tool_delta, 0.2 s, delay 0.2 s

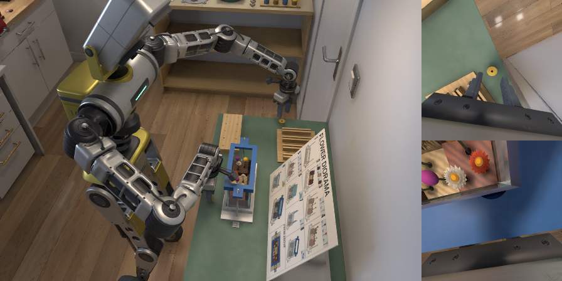R -27 1019 756, -1 100 -1, -14 -1 -99, 40. L 289 1001 1169, -1 100 0, 75 1 66, 40. Base. Camera 1065, -2 71 71, 100 2 0

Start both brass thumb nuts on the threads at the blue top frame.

R500500503500500500500 L500500523499499493500
